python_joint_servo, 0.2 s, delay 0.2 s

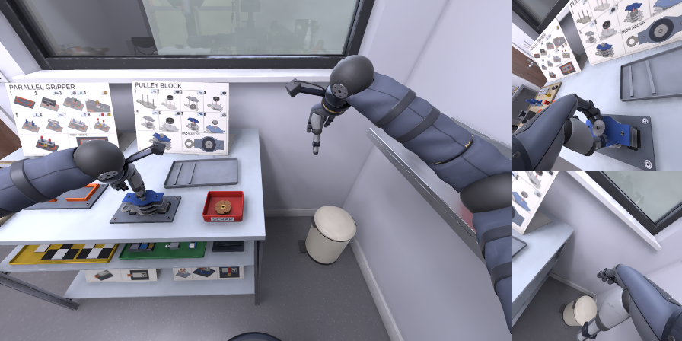R joints 87 29 -64 92 -124 95 -126, 619 -112 203, 0 0 -100, 100 0 0, 96, tips 15 -12 123, 21 106 124, 4 106 125, -13 107 122, -28 104 102. L joints 85 79 -83 128 54 -93 90, 456 388 87, 0 0 -100, -73 -68 0, 26, tips 15 -26 125, 24 -67 125, 7 -67 126, -10 -40 66, -22 -40 59. Torso joints 634. Base. Camera 134 9 493, 74 8 -66, 11 -99 0
right.servo_j([1.524, 0.504, -1.119, 1.614, -2.162, 1.654, -2.196])
right.gripper.move(0.096)
right.move_thumb(0.015, -0.012, 0.123)
right.move_index(0.021, 0.106, 0.124)
right.move_middle(0.004, 0.106, 0.125)
right.move_ring(-0.013, 0.107, 0.122)
right.move_little(-0.028, 0.104, 0.102)
left.servo_j([1.491, 1.387, -1.456, 2.234, 0.936, -1.621, 1.570])
left.gripper.move(0.026)
left.move_thumb(0.015, -0.026, 0.125)
left.move_index(0.024, -0.067, 0.125)
left.move_middle(0.007, -0.067, 0.126)
left.move_ring(-0.010, -0.040, 0.066)
left.move_little(-0.022, -0.040, 0.059)
torso.move(0.634)
base.move(0.000, 0.000, 0.000)

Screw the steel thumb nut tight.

right.servo_j([1.524, 0.504, -1.119, 1.611, -2.162, 1.652, -2.198])
left.servo_j([1.447, 1.587, -1.422, 2.179, 1.178, -1.086, 0.730])
left.gripper.move(0.008)
left.move_thumb(0.016, -0.043, 0.120)
left.move_index(0.023, -0.059, 0.123)
left.move_middle(0.006, -0.058, 0.122)
left.move_ring(-0.010, -0.040, 0.061)
left.move_little(-0.021, -0.040, 0.056)
